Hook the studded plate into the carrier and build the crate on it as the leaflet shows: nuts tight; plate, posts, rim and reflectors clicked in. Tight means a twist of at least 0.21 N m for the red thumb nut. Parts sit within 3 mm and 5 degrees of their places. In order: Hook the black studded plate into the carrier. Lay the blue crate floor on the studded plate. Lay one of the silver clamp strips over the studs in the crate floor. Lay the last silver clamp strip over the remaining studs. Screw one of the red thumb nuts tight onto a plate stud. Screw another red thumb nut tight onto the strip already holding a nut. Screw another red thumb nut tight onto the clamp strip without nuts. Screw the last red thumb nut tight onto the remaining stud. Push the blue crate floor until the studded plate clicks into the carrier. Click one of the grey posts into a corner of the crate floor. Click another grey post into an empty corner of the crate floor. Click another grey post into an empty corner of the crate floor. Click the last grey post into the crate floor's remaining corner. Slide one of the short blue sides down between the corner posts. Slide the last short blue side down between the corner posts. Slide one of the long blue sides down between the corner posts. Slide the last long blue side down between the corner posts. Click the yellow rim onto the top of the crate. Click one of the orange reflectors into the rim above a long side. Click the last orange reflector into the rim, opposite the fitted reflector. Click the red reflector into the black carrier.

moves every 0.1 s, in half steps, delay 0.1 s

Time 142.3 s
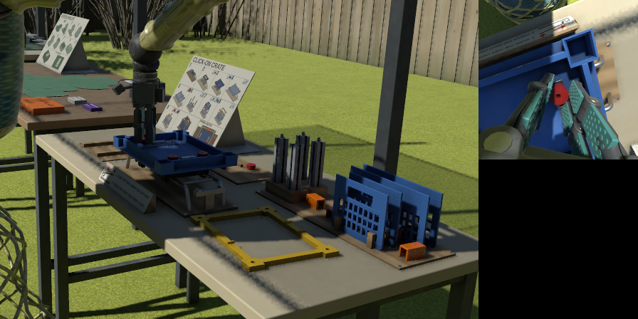C515 R438605681499600501506499600024e498482598

R500504500500594500500e503512497
R500504500500602500500e504512495
R500504500500606500500e504512495
R500504500500606500500
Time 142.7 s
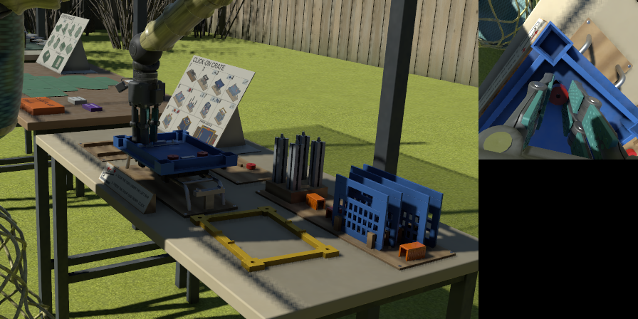C515 R438605681498600501563501578023e499485597

R500504500500604500500e504510495
R500504500500604500500e505516493
R500504500500606500500e505514493
R500504500500606500500e504512495
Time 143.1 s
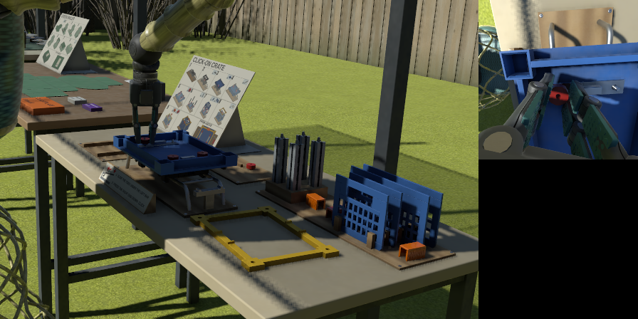C515 R438605681499600501599501511023e500487596

R500504500500604500500e505514493
R500504500502604501500
R500504500502604501500e501512496
R500504500500604500500e504518495
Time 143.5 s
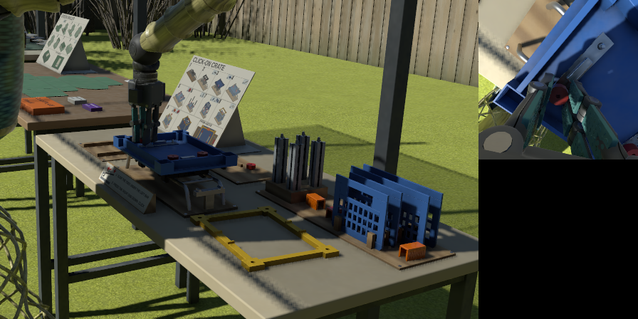C515 R438605681499600501578502437023e500488595

R500504500500604500500
R500504500500606500500e504516495
R499504502500606500500
R500504500502604501500e506518489
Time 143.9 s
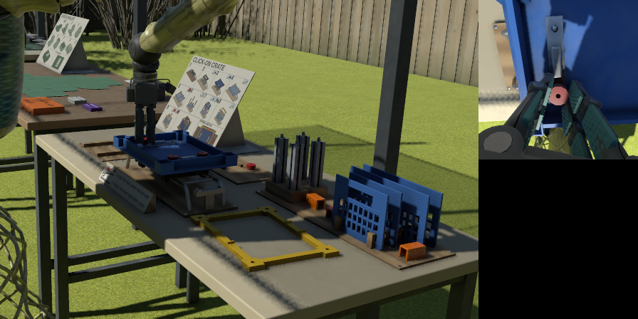C515 R438605681499600501511501401023e501491594

R500504500502604501500e503522492
R500504500500574500500
R500502500502532501500
hold
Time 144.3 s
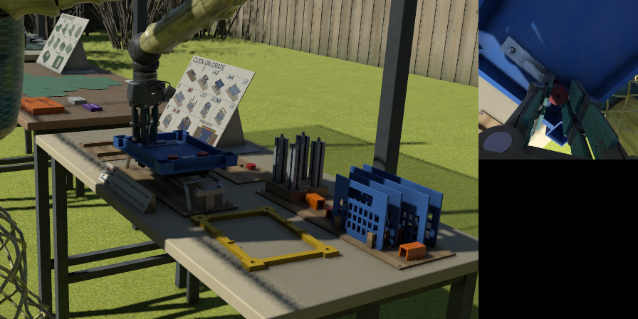C515 R438605681499600501445500416023e501494593

R499502502500502500500
hold
R500500500
hold
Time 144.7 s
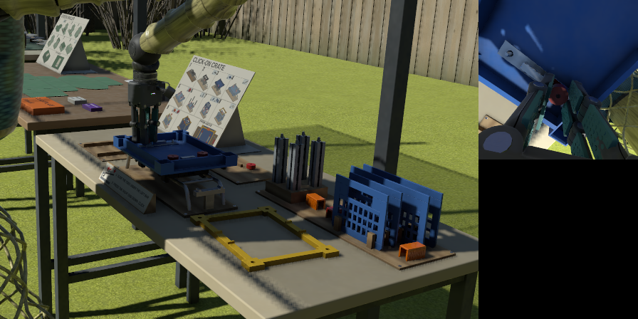C515 R438605681499600501442500418023e501494593

hold
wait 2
R499502502500500500510
R499502502500500500507
R499504502
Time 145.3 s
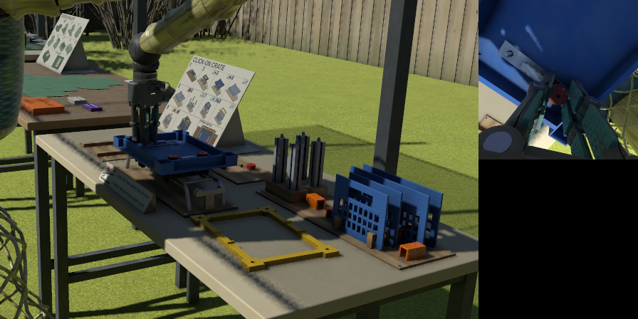C515 R438605681499600501442500418024e502494593

hold
R500500500500478500500
R500500500500438500500e500494500
R500500500500410500500
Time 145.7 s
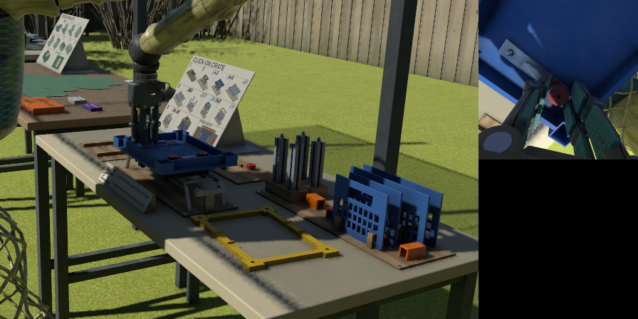C515 R438605682499600501447500415030e501493593

R500500500500402500500e496490505
R500500500500400500500e496494505
R500500500500400500500e496492505
R500500500500402500500e495490507
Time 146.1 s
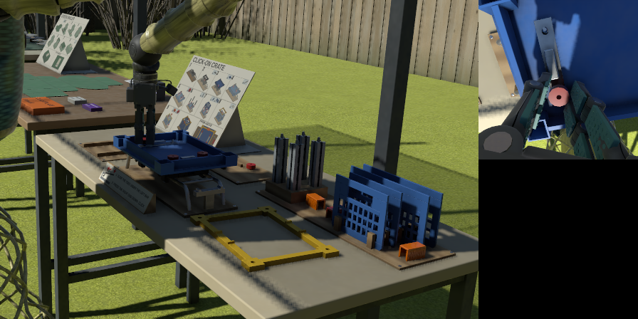C515 R438605682499600501516501401030e501491594

R497500501500402500500e499492504
R499500502500402500500e498490506
R500500500498400499500e497490508
R500500500498400499500
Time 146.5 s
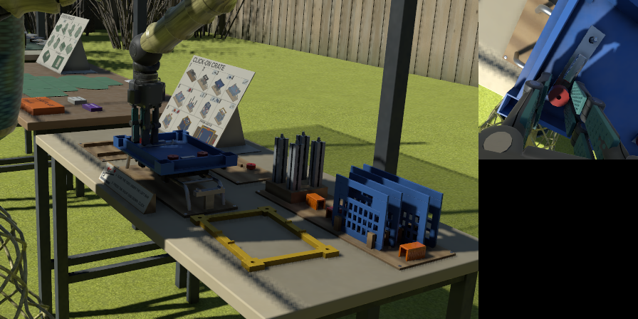C515 R438605682498600501579502439030e500489595

R500502500500402500500e495492507
R500500500500402500500e497496503
R500500500500402500500e500496500
R500500500500400500500e499494502
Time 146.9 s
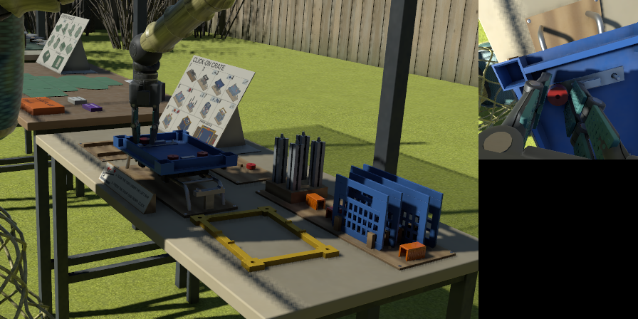C515 R438605682499600500600501510030e499487596

R499500502500400500500e499494502
R497500501500402500500
R500500500500402500500e496492505
R500500500500402500500e500496500
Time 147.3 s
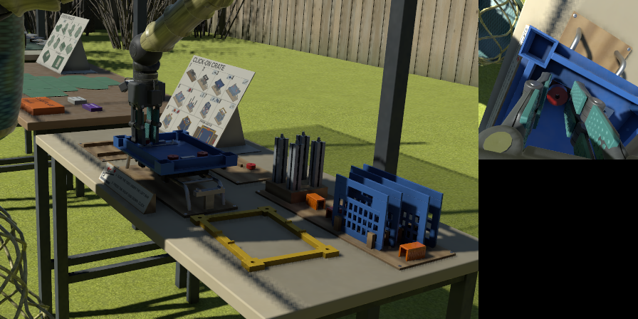C515 R438605682498600501566501575030e499485597

R500500500500400500500e499496502
R500500500500398500500e495494507
R500500500500398500500e496494505
R498500499500398500500e495494507
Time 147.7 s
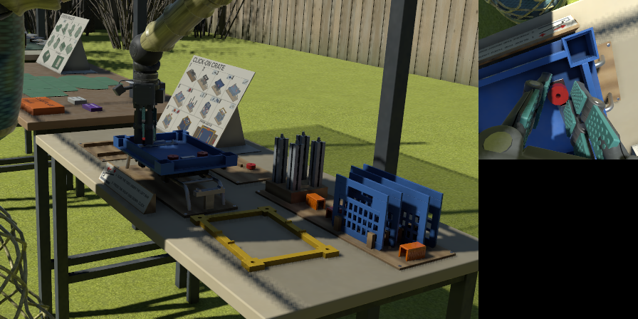C515 R438605682498600500496500600031e498484598

R498500499500396500500e495494507
R499500502500396500500e499498502
R500500500500398500500e500498500
R500500500500398500500e496492505
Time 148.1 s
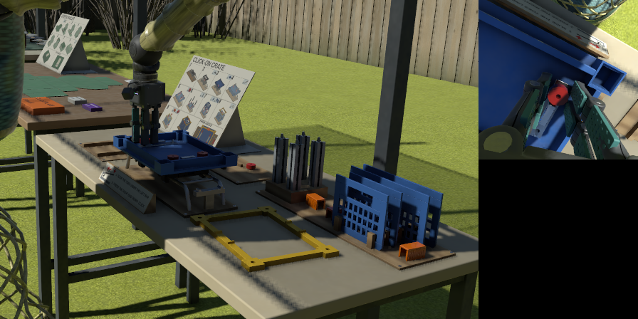C515 R438605682499600500426499568030e498482599

R500500500500398500500e496494505
R500500500500400500500e500498500
R500500500500402500500e500498500
R500500500500408500500
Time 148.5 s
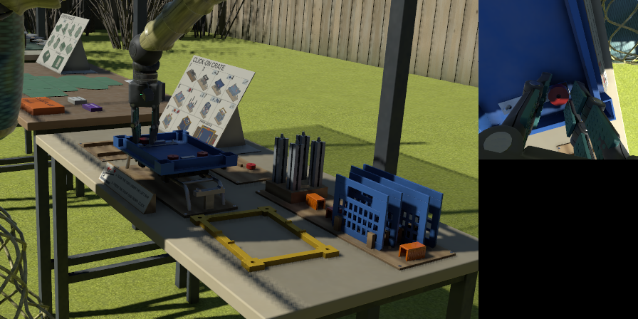C515 R438605682499600501400499497030e498481599

R500500500500442500500
R499500502
R499500502500498500500e503508497
Re503508497
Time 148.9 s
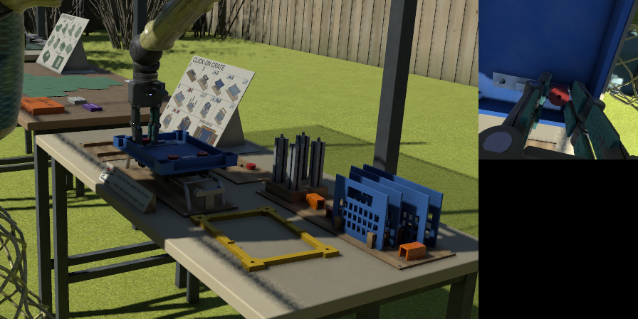C515 R438605682499600501411499455030e497480600

hold
R500500500500506500489
R500500500500542500500
R500500500500580500500e500504500
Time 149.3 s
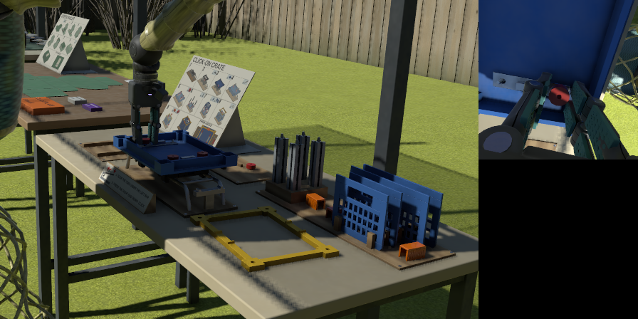C515 R438605682499600501410499456030e497481599

R502500501500596500500e501508498
R502500501500600500500e501508498
R502500501500600500492e500506500
R502500501500600500500e504508495
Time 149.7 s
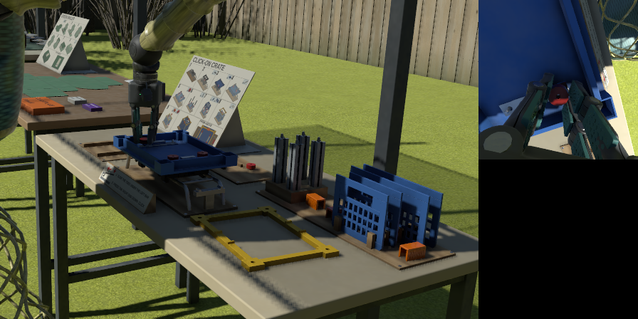C515 R438605682499600500402499521025e498481599

R502500501500600500500e504508495
R502500501500600500504e500506500
R500500500500600500500e501506498
R500500500501600498500e503508497
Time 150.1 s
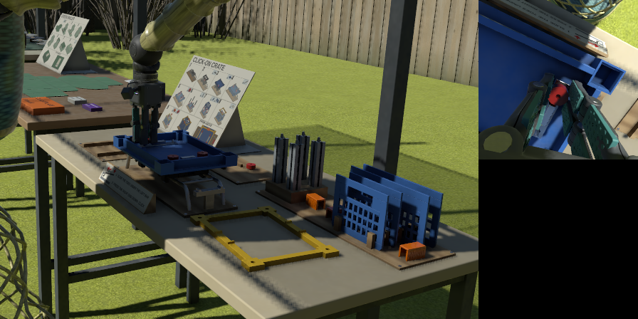C515 R438605682498600500443499582024e498483598

R500500500500600500500
R502500501500600500500e500506500
R501500503500598500500e500508500
R502500501500578500500
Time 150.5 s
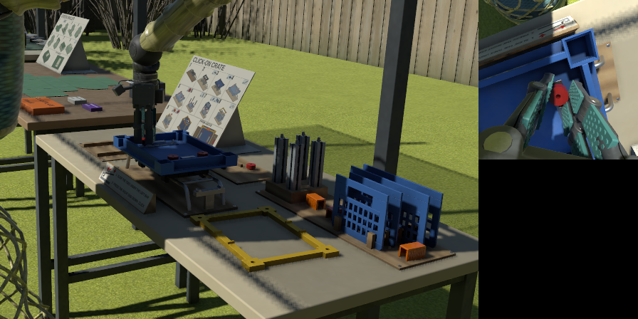C515 R438605681499600501515499599024e499484598

R502500501500550500500e500504500
R502500501500536500500
R502500501499534502500
R502500501499534502500e500506500
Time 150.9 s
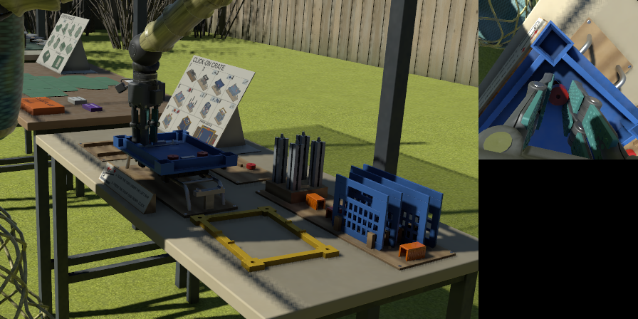C515 R438605681499600501557500582024e499485597

R501500503500534500500
R499500502499544502500e504508495
R500500500499570502500e501510496
R500500500499590502500e501510496
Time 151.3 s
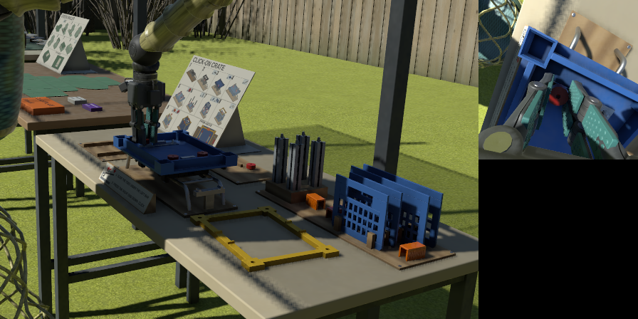C515 R438605681499600501578501563024e499485597

R500500500500598500500e505510493
R499500502499600502500
R499500502499600502500e504510495
R499500502499600502500e505514491
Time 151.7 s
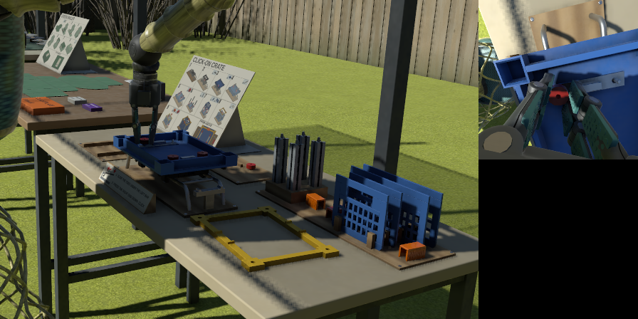C515 R438605681499600501600501496024e500487596

R499500502499598502500e505512491
R499500502500600500500e505510493
R499500502502600501500
R499500502502600501500e502510494
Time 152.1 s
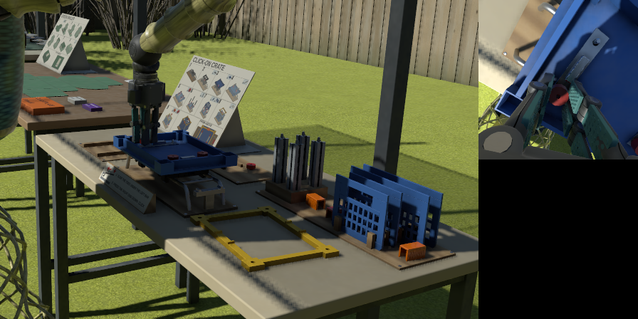C515 R438605681499600501570501429024e500489595

R499500502500598500500e505514493
R499500502502598501500
R499500502502600501500e505512491
R499500502500600500500
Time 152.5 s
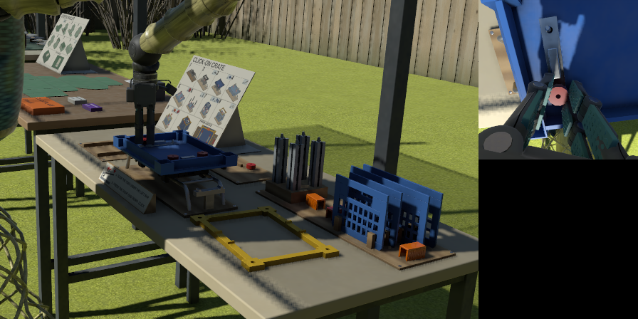C515 R438605681499600501503501400024e501491594

R499500502500594500500e505514493
R499500502500562500500
hold
hold
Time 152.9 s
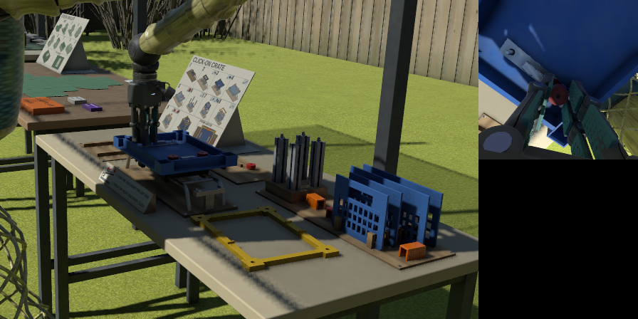C515 R438605681499600501443500418024e501494593

hold
R499500502502500501510
R497500501502494501507
R497500501499458502500e500496500
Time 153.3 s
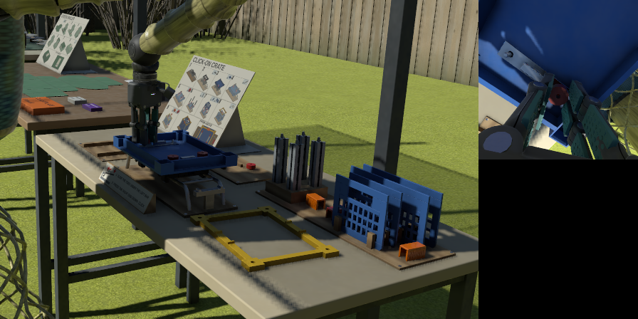C515 R438605682499600501441500419027e501494593

R498500499498420499500e499490504
R500500500500404500500e495488507
R500500500500400500500e496488505
R500500500500400500500e496490505
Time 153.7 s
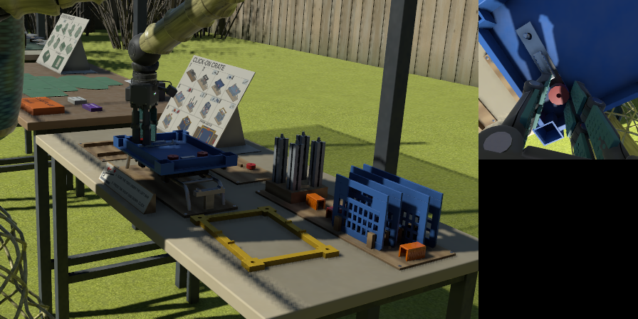C515 R438605682499600501487501401031e501492594

R498500499500400500500e495490507
R500498500500400500500e495490507
R500498500500402500500e495490507
R500500500500400500500e499492504
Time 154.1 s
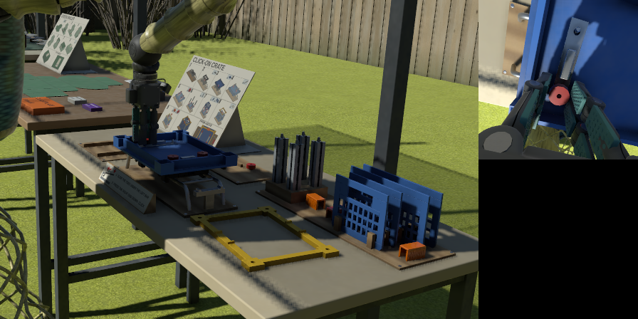C515 R438605682498600501559502419031e500489595

R500500500498400499500e498492506
R500500500499400497500e498490506
R500500500500402500500
R500500500500400500500e496492505
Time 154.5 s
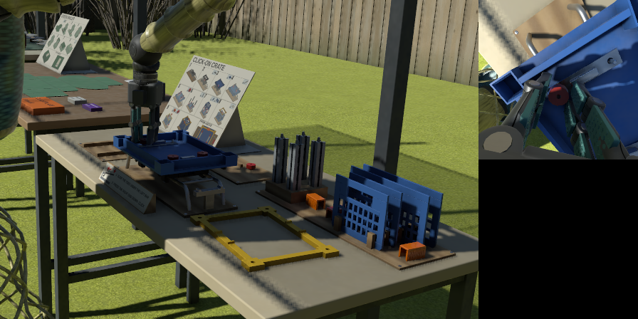C515 R438605682499600501598501481031e500488596

R499500502500400500500e499496502
R498500499500402500500e499494502
R500500500500402500500e499492502
R500500500500400500500e496492505
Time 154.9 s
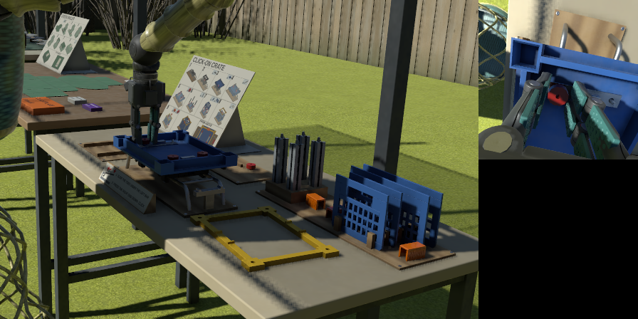C515 R438605682498600501584501554031e499486597

R500500500500400500500e496492505
R500500500500402500500e495494507
R499500502500402500500e499494504
R499500502500400500500e499498504
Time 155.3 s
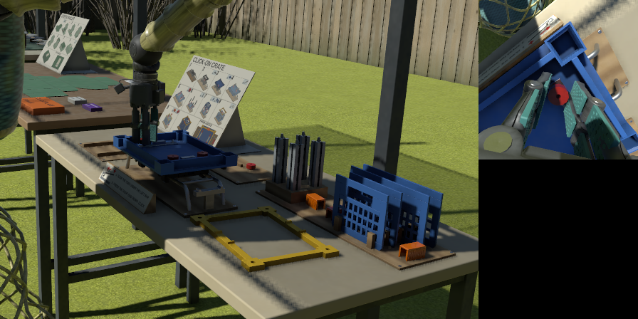C515 R438605681498600500525500597031e499484598

R500500500501400498500e495494507
R500500500501402498500e496492505
R498498499500402500500e496494505
R498498499500402500500e497496503
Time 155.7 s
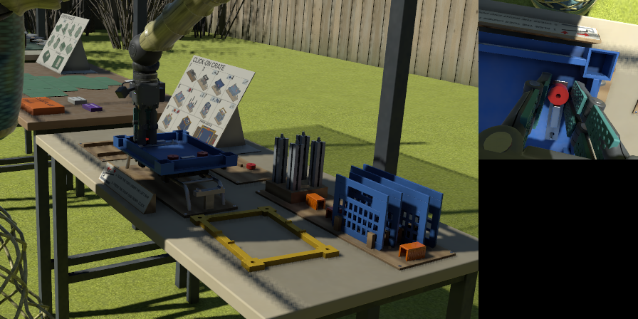C515 R438605682499600501451499587031e498483599

R500500500500400500500e496496505
R500500500498400499500e499496504
R500498500498402499500
R500500500500402500500e497496503
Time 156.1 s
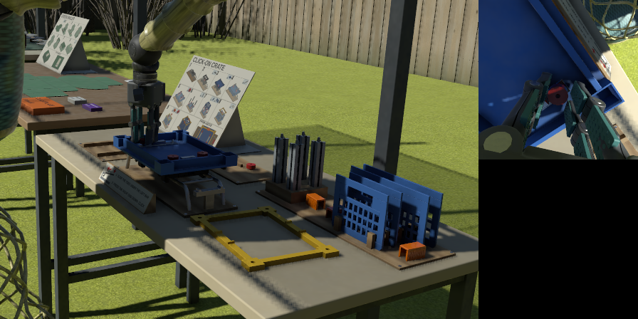C515 R438605682499600500405499530031e498481599

R500500500500400500500e501500498
R500500500500412500500
R500500500500450500500
hold
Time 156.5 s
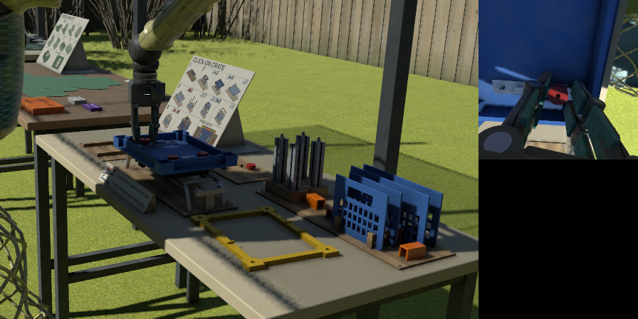C515 R438605681499600501408500460031e497480600

hold
hold
R500500500500542500488e504508495
R499500502500584500500e504512495
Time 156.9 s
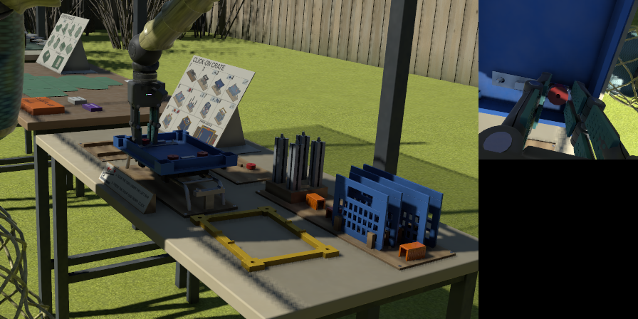C515 R438605681499600501411500454031e497479600

R499500502500598500500
R500500500500600500500e504504495
R500500500500600500500
R500500500502598501494e501506496
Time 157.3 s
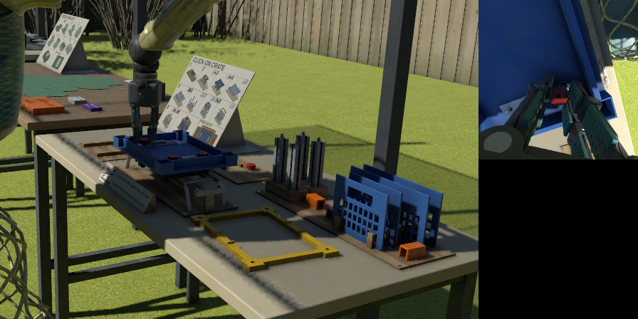C515 R438605682499600500402499521023e497481599

R500500500500600500500e504510495
R500500500500600500500e504510495
R500500500502598501500e501506496
R497500501500600500500e504506495
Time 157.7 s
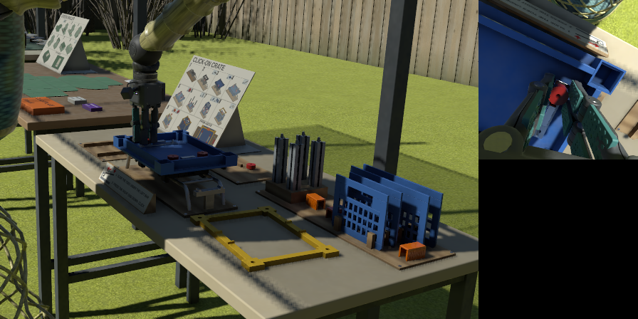C515 R438605682499600500443499582023e498482599

R497500501500600500500e504508495
R497500501502600501500e501508496
R499500502500598500500e504506495
R499500502500598500500e504508495
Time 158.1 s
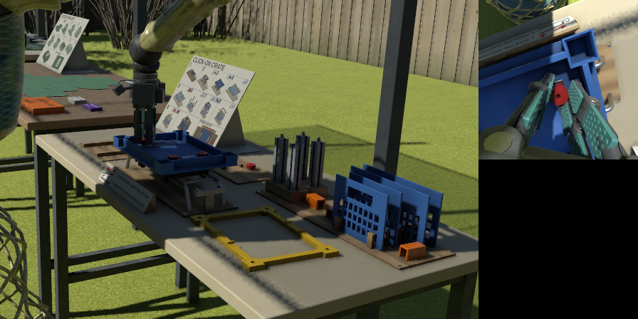C515 R438605681499600500515500599023e498484598

R499500502500600500500
R497500501500600500500e504508495
R497500501502600501500
R497500501502598501500e505510491
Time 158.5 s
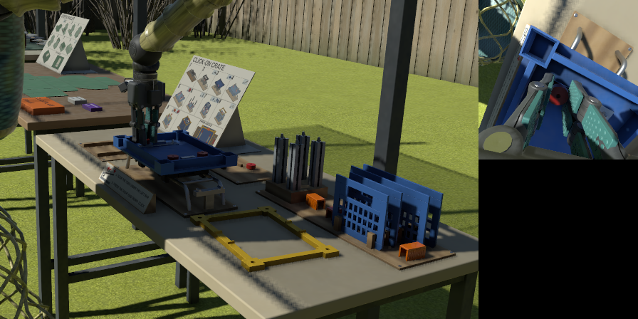C515 R438605681499600500579501562023e499485597

R497500501500598500500
R499500502499600502500e505510491
R497500501501600503500e503514492
R497500501501598503500e502512494
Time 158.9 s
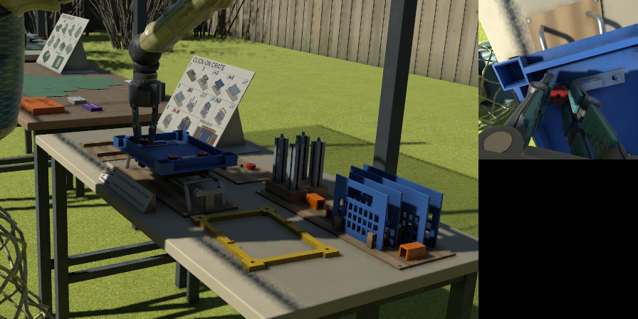C515 R438605681499600501600501491023e500487596

R497500501501600503500e505512491
R497500501502600501500e505514491
R497500501502600501500
R497500501501598503500e502512494
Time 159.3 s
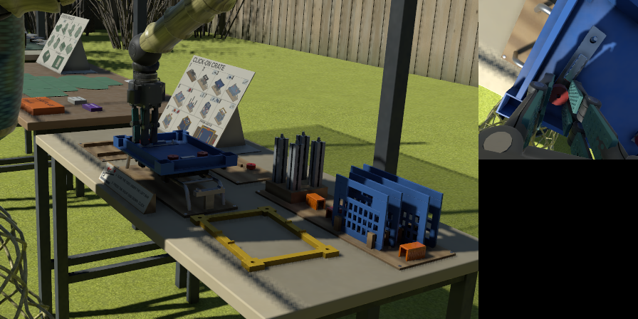C515 R438605681499600501567501425023e500489595

R497500501501598503500e506516489
R497500501502600501500e505518491
R497500501502600501500
R497500501502600501500e502514494
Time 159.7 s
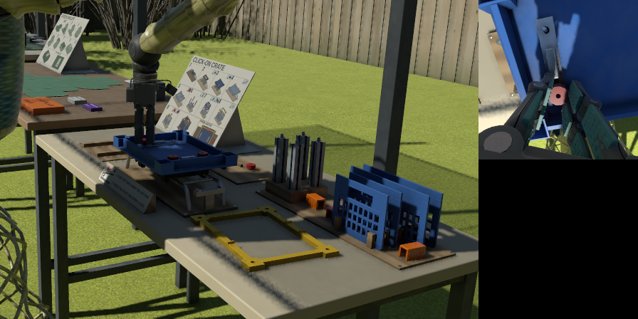C515 R438605681499600501497501400023e501491594

R497500501500586500500
R497500501501548503500
R497500501501516503500
hold
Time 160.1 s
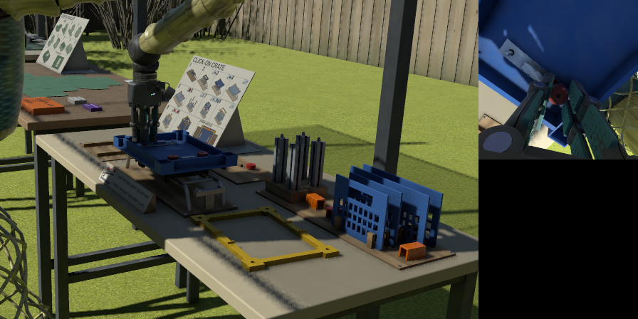C515 R438605681499600501443500418023e501493594

hold
R500500500500500500500
hold
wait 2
R499500502500460500510e499496502
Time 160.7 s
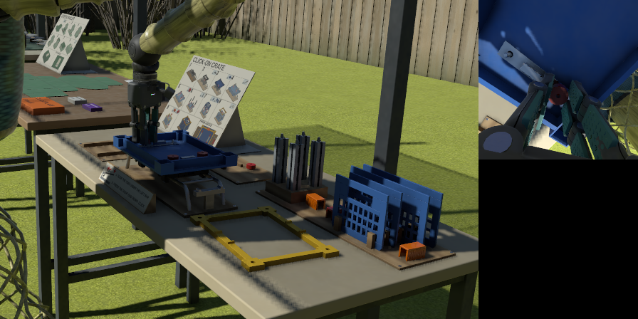C515 R438605681499600501441500419023e501493594

R497500501500422500507e499492502
R497500501500406500500e495490507
R500500500500402500500e496488505
R500500500498402499500e499490504
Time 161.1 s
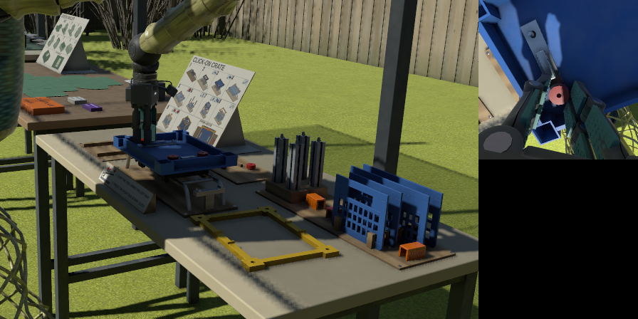C515 R438605682499600501494501400030e501491594

R499500502498402499500e497492508
R499500502500400500500e495490507
R500498500500400500500e496490505
R499498497500402500500e496492505
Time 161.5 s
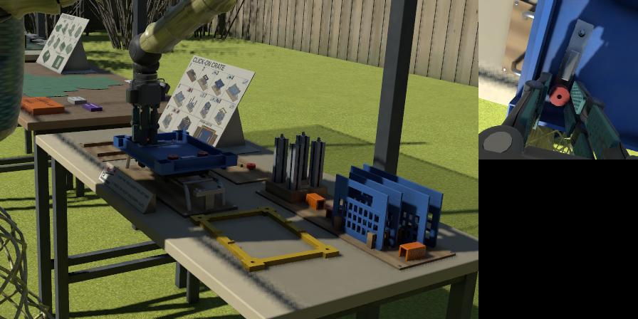C515 R438605682499600501564502423030e500489595

R500500500500402500500e499492502
R500500500500400500500e496492505
R500500500500400500500e495492507
R498500499500400500500e495494507
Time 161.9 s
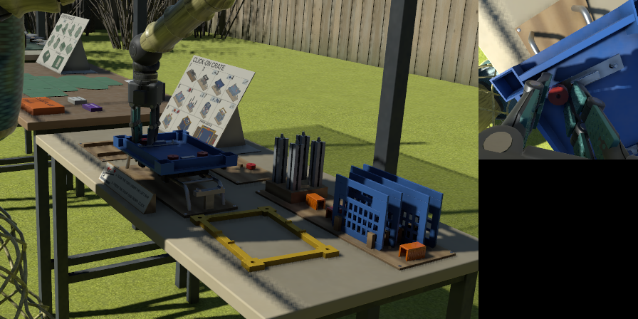C515 R438605682498600501599502487030e500487596

R500500500500400500500e495494507
R500500500500402500500e499496502
R500500500500402500500e499498502
R500500500500400500500e495494507
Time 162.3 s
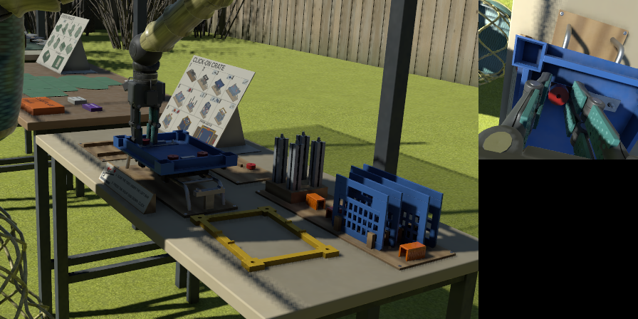C515 R438605682498600501581501559030e499485597

R500500500501400498500e496492505
R499500502501402498500e499494504
R499500502500402500500e499494504
R500500500498400499500e499496504
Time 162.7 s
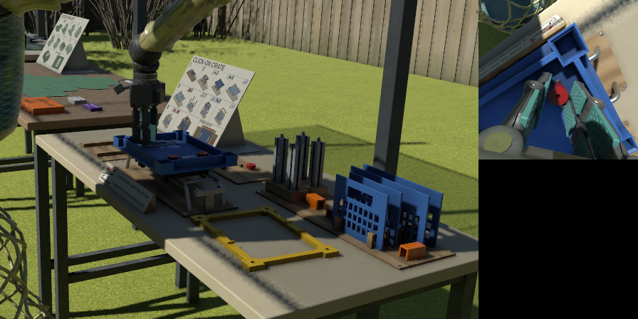C515 R438605682499600501519500598030e498484598

R500500500498400499500
R497500501500402500500e496490505
R499498502500400500500e500496500
R501498498500400500500e501500498
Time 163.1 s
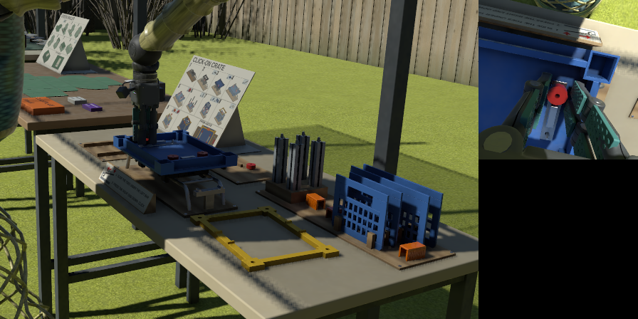C515 R438606682499600500446499584030e498482599

R500500500500402500500
R500502500500402500500e497494503
R500498500500400500500e497498501
R500498500500400500500e501500498
